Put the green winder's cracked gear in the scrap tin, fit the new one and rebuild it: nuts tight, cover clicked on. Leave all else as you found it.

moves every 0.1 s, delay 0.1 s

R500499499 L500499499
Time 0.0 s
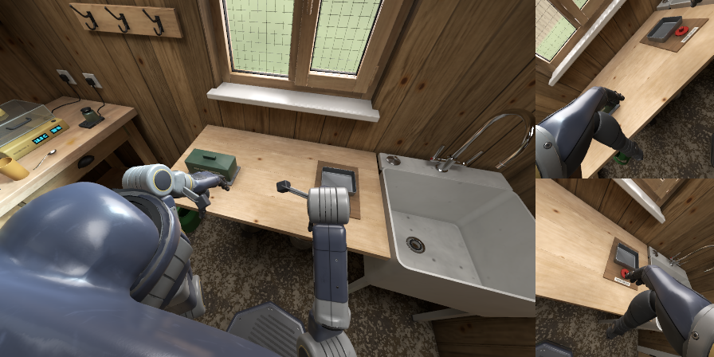C549 R536624320500600500548500588096t515488623i521606624m504606625r487607622l472604602e527625239 L457623330500600500451500413096t515512623i521394624m504394625r487393622l472396602e448633264 E529550

L501499499
L502499502
R501500498 L505498507501501500500
L507497512
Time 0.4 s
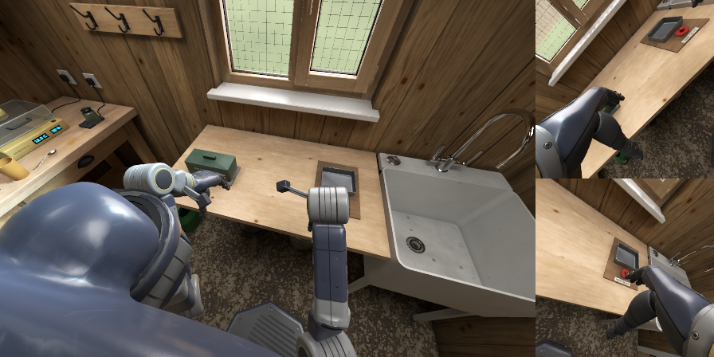C549 R536624320500600500548500588096t515488623i521606624m504606625r487607622l472604602e527625240 L457623331500600500451500413096t515512623i521394624m504394625r487393622l472396602e447633265 E529550

L510496516501501500500e475494511
L514496520501501500500e469491515
L518496522501502500500e468488520
L523497523e468485524
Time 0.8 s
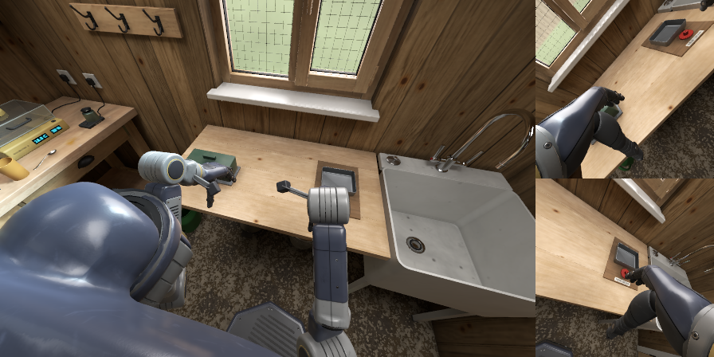C549 R536624320500600500548500588096t515488623i521606624m504606625r487607622l472604602e527625239 L462622340500600501450500414096t515512623i521394624m504394625r487393622l472396602e436630270 E529550

L526498523500501499500e468481527
L528498522500501499500e469477531
L528499521e472474533
L528501519e476471533
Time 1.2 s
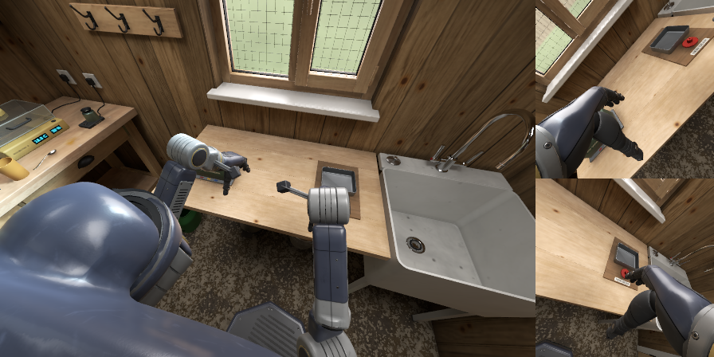C549 R536624320500600500548500588096t515488623i521606624m504606625r487607622l472604602e527625239 L474621350500600500448500415096t515512623i521394624m504394625r487393622l472396602e422621283 E529550

L527501517500499499500e480469533
L524502515500498500500e485469531
L521502513500498500500e490471528
L517501511500498499500e493474523
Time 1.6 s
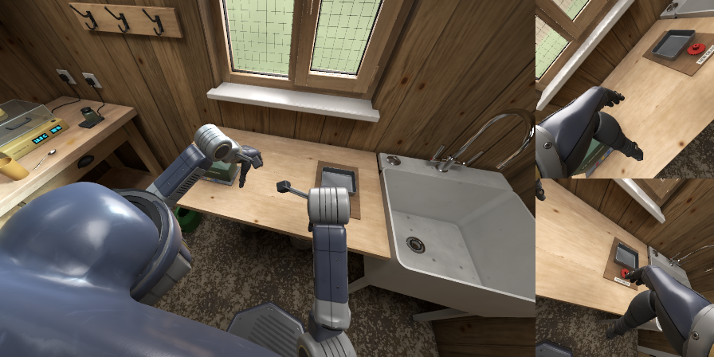C550 R536624320500600500548500588096t515488623i521606624m504606625r487607622l472604602e527625239 L485623358499600500449499414096t515512623i521394624m504394625r487393622l472396602e413608298 E529550

L513501509501498499500e495478518
L510500506501498500500e497483514
L507499503e500489510
L503499501e500495504
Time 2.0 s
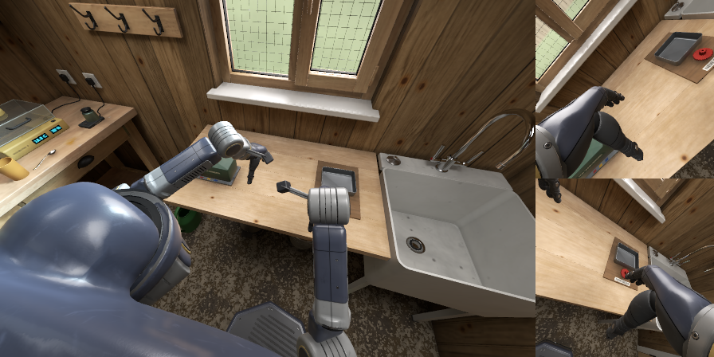C550 R536624320500600500548500588096t515488623i521606624m504606625r487607622l472604602e527625239 L491623362500600500452500412096t515512623i521394624m504394625r487393622l472396602e410598307 E529550

Le500499501
hold
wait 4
L501499497
hold
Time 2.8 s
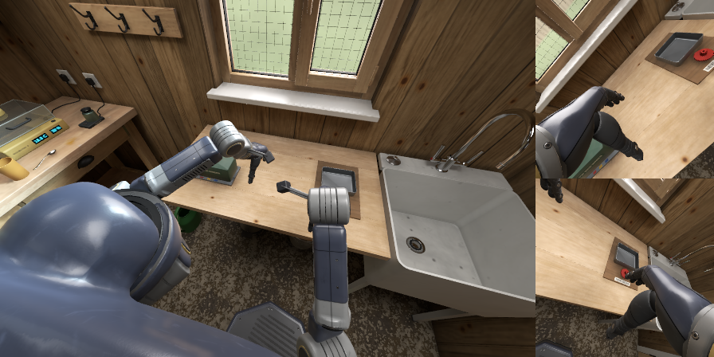C550 R536624320500600500548500588096t515488623i521606624m504606625r487607622l472604602e527625239 L491623363500600500452500412096t515512623i521394624m504394625r487393622l472396602e410596308 E529550

hold
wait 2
R501498500501500500500
R502496502502500501500
R502494504502500501500e503499505
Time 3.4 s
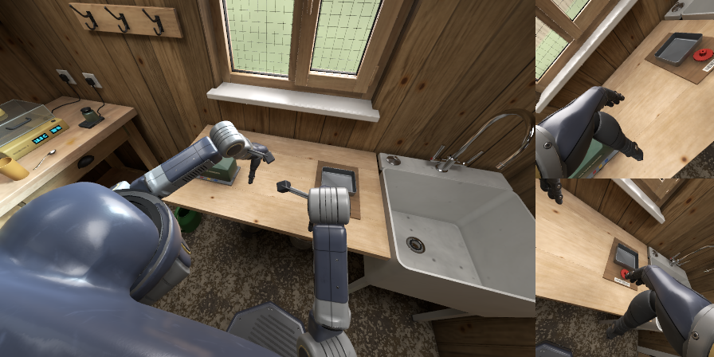C550 R536624320500600501548500588096t515488623i521606624m504606625r487607622l472604602e527625239 L491623362500600500452500412096t515512623i521394624m504394625r487393622l472396602e410596308 E529550

R503492505503500501500e505499508
R504490507504499502500e506499509
R506487509505499502500e507498510
R508485511506499502500e509497511
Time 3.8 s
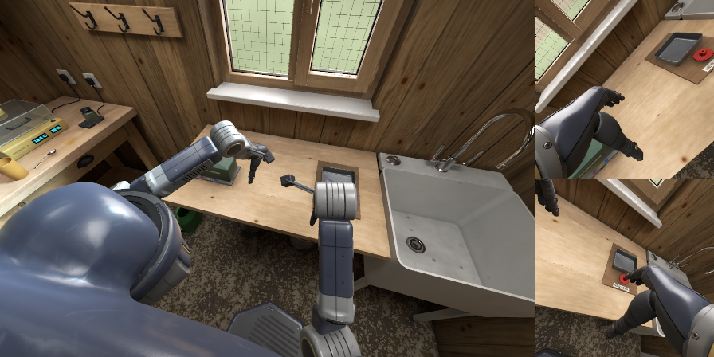C550 R538620324497600505548496588096t515488623i521606624m504606625r487607622l472604602e529625242 L491623362500600500452500412096t515512623i521394624m504394625r487393622l472396602e410596308 E529550

R509483512506499502500e511497512
R510481512507499501500e512496514
R511479513508499501500e515497514
R513478513508498501500e518496514
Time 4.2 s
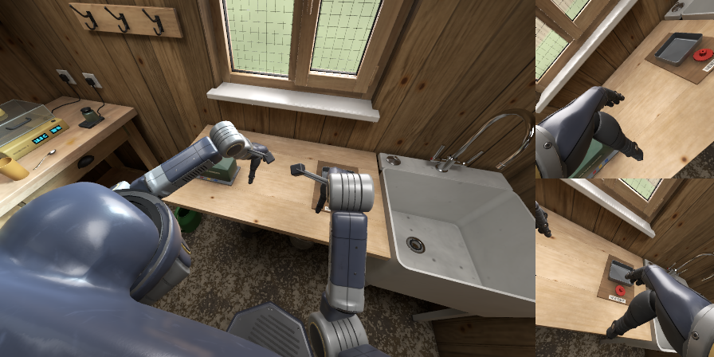C550 R542612330495599515546489588096t515488623i521606624m504606625r487607622l472604602e533623247 L491623362500600500452500412096t515512623i521394624m504394625r487393622l472396602e410596308 E529550

R516476512508498501500e520495514
R518475511508498500500e523495514
R519475511509498499500e526495513
R520475510509498499500e529495511
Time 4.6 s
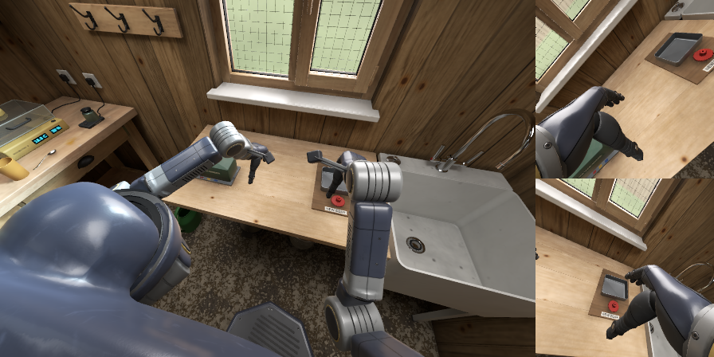C550 R549601337494596527544478587096t515488623i521606624m504606625r487607622l472604602e542621254 L491623362500600500452500412096t515512623i521394624m504394625r487393622l472396602e410596307 E529550

R522477508508498498500e531494510
R524478506507498497500e534493507
R524480504506498496500e536493504
R525482501505498496500e537493501
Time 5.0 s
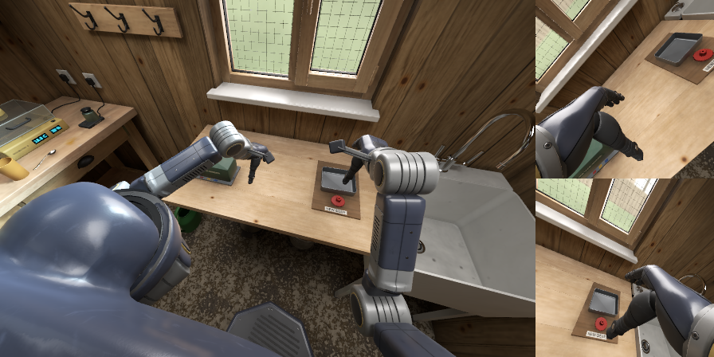C550 R559591341497593538540466585096t515488623i521606624m504606625r487607622l472604602e556619258 L491623362500600500452500412096t515512623i521394624m504394625r487393622l472396602e410596307 E529550

R526486499504498495500e539493498
R527489497503498495500e540492494
R527494495501498495500e540491489
R528498492500498495500e539491485
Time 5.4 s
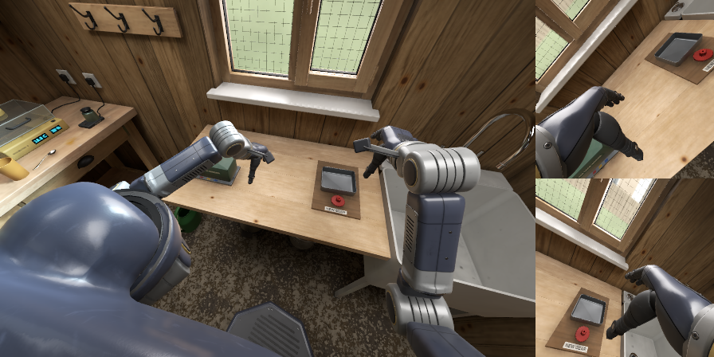C550 R571586341503591542534459585096t515488623i521606624m504606625r487607622l472604602e573615257 L491623362500600500452500412096t515512623i521394624m504394625r487393622l472396602e410596307 E529550

R529502490499499495500e538491481
R530505488498500496500e537491478
R530509485496500497500e535490475
R530512482495501497500e532490472
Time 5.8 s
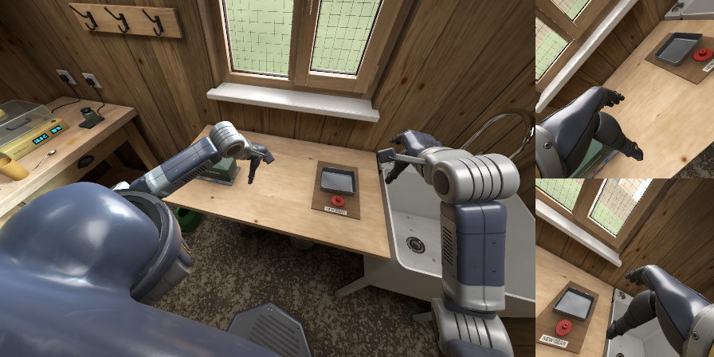C550 R584588337509591540530459586096t515488623i521606624m504606625r487607622l472604602e590611249 L491623362500600500452500412096t515512623i521394624m504394625r487393622l472396602e410596307 E529550

R530515480494502498500e529490470
R530519478494502499500e526490468
R528520476493502500500e523490466
R526522474492503501500e520490466
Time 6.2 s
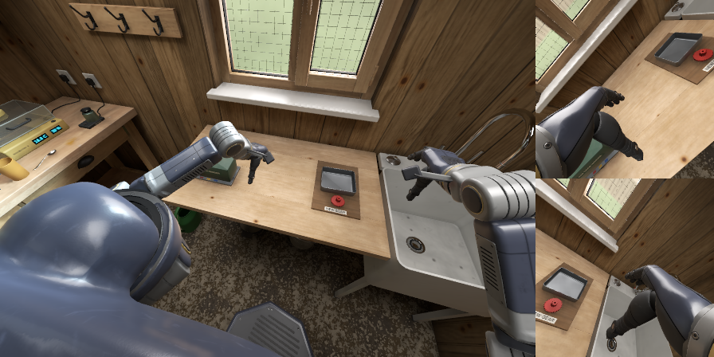C550 R597596328513594531531467589096t515488623i521606624m504606625r487607622l472604602e603607235 L491623362500600500452500412096t515512623i521394624m504394625r487393622l472396602e410596307 E529550

R525522473492503502500e517490466
R523523472492503502500e513491467
R521523472493504503500e510491468
R518522471493504504500e507491469
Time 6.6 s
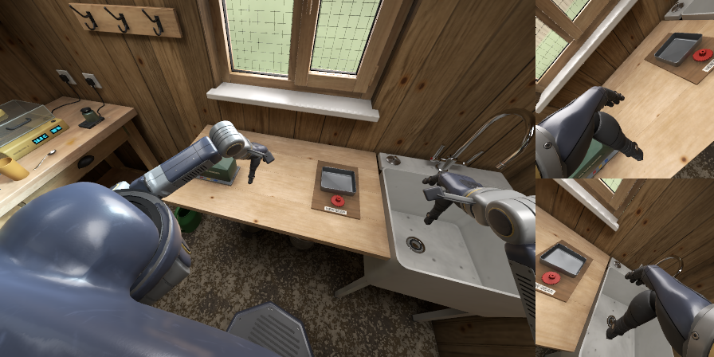C550 R608606316511598519536478591096t515488623i521606624m504606625r487607622l472604602e611603220 L491623362500600500452500412096t515512623i521394624m504394625r487393622l472396602e410596308 E529550

R516521471493504503500e505491472
R513519473493504503500e504492475 L499499499
R511517475494503504500e502493478
R509515477495503504500e501494479
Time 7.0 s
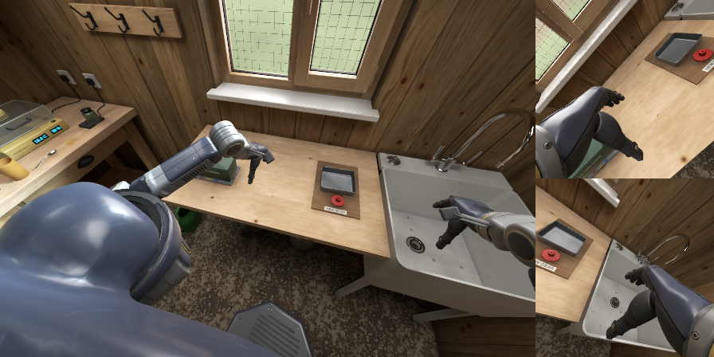C549 R614616304506599508543490590096t515488623i521606624m504606625r487607622l472604602e613599206 L491623362500600500452500412096t515512623i521394624m504394625r487393622l472396602e410596308 E529550

R507514480496503503500e500494483
R505511483496503503500e500495486
R504508486497502503500e500496490
R502506489498501502500e499498492
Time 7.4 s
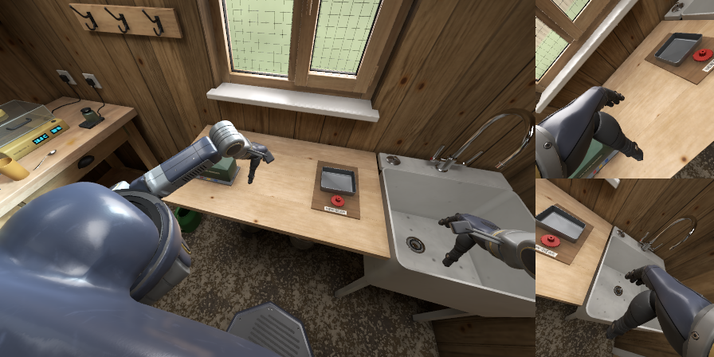C549 R617622295501600501547498588096t515488623i521606624m504606625r487607622l472604602e613597198 L491623362500600500452500412096t515512623i521394624m504394625r487393622l472396602e410596308 E529550

R501503493499501501500e500498496
R500501497
hold
hold
hold
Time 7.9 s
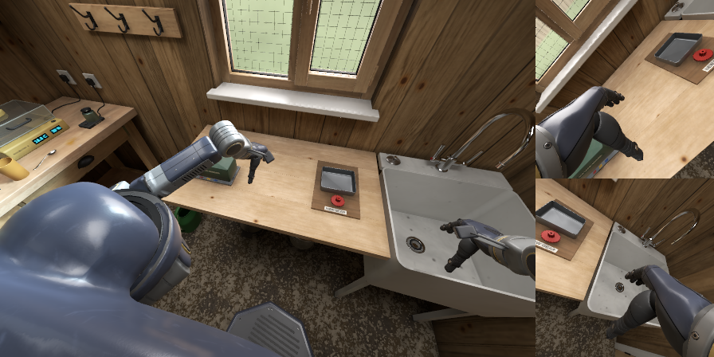C549 R618623293500600500548500588096t515488623i521606624m504606625r487607622l472604602e612596195 L491623362500600500452500412096t515512623i521394624m504394625r487393622l472396602e410596308 E529550

hold
hold
R499499498
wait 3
B501502501
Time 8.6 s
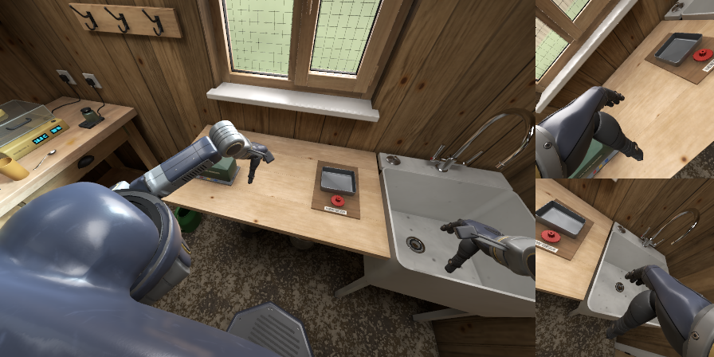C549 R618623293500600500548500588096t515488623i521606624m504606625r487607622l472604602e612596195 L491623362500600500452500412096t515512623i521394624m504394625r487393622l472396602e410596308 E529550

B502508503
B504517505
B505526507
R495498502 B507534510
